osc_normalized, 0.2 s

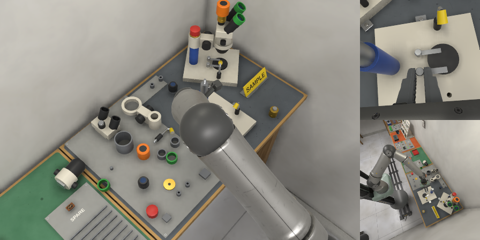R 528 -255 68, 0 -53 -84, -100 6 -4, 11. Base. Camera 113 361 1118, 37 -42 -83, -74 -67 1

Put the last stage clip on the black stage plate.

[0.002, -0.032, -0.061, -0.087, 0.002, 0.015, 1.00, 0.000, 0.000, 0.000]
